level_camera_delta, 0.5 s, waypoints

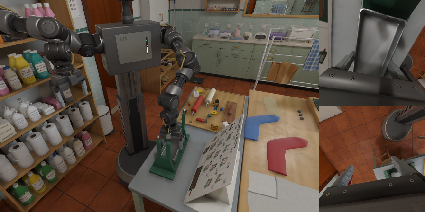R -394 382 660, 0 100 0, 51 0 86, 110. L 55 715 671, 8 99 -8, -92 11 39, 90. Base. Camera 1614, -1 55 83, 100 3 0

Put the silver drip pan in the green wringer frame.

R500499500 L501512504502499499493 B500500500
